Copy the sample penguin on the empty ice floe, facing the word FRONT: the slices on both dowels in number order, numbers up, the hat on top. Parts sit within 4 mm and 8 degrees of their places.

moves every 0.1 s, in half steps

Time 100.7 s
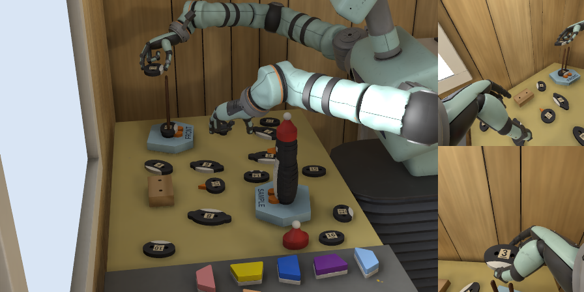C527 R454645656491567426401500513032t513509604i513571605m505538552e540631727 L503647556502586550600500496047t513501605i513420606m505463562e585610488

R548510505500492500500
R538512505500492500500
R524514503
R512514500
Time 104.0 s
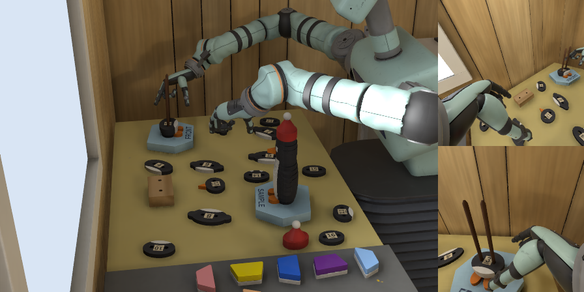C527 R461675670492569428401500511055t513494604i513586605m505537559e551638737 L503646557502587550600500496047t513501605i513420606m505463562e585610488

R485398468522486499500m500500503
R481390448528484499500e443464453
R482394432532482501500
R484406420536478503500
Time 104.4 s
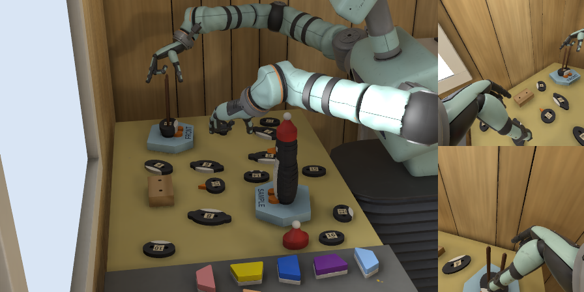C527 R457654660501582443400500499055t513493604i513584605m505537562e541630728 L503647556502587550600500496047t513501605i513420606m505463562e585610488

R490448414538478503500
R498494410538478505500
R506538410540476509500
R510570410542474511500
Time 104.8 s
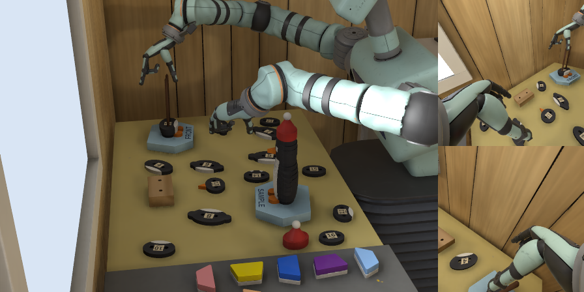C527 R456652641506595470402500481055t513493604i513584605m505537562e528627711 L503647556502587550600500496047t513501605i513420606m505463562e585610488

R508588414546472513500
R506598420548470517500
R506602426548470521500
R506604432545470523500e474536419
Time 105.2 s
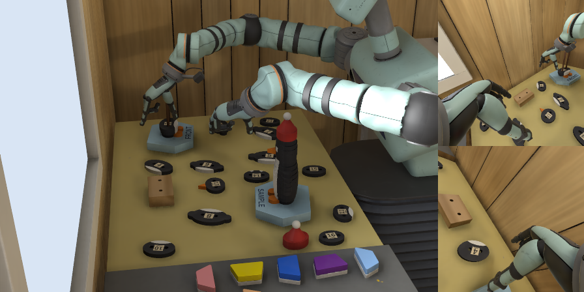C527 R456673624497600506409500459055t513493604i513584605m505537562e519633694 L503647556502587550600500496047t513501605i513420606m505463562e585610488

R505598444540472521500
R505588458532478519500
R505566474518486512500
R502542490508494506500
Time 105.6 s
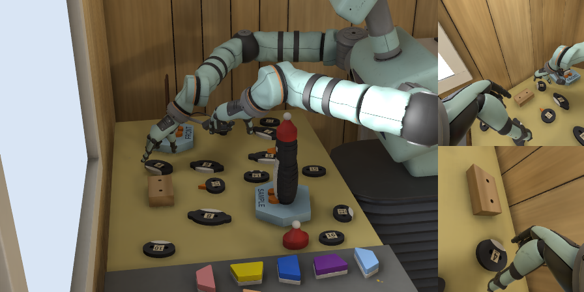C527 R456692615483594528417501445055t513493604i513584605m505537562e516640682 L503647556502586550600500496047t513501605i513420606m505463562e585610488

R502518500502498504500
hold
hold
hold
